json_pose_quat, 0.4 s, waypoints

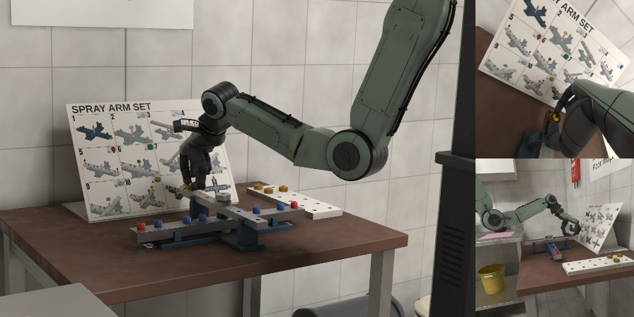R 633 186 77, 0 0 -100, 99 -17 0, 10, tips 21 36 128, 24 76 130, 8 53 76, -14 52 68. Base. Camera -860 998 487, 83 -52 -19, -53 -85 3
{"arm": {"position": [0.633, 0.186, 0.077], "rotation": [0.000, -0.764, -0.645, 0.000], "gripper": 0.010, "thumb": [0.021, 0.036, 0.128], "index": [0.024, 0.076, 0.130], "middle": [0.008, 0.053, 0.076], "ring": [-0.014, 0.052, 0.068]}, "base": [0.000, 0.000, 0.000]}

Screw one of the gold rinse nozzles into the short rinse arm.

{"arm": {"position": [0.632, 0.198, 0.079], "rotation": [0.000, -0.714, -0.700, 0.001], "gripper": 0.015, "thumb": [0.022, 0.032, 0.129], "index": [0.024, 0.079, 0.130], "middle": [0.008, 0.053, 0.077]}, "base": [-0.001, 0.000, 0.000]}
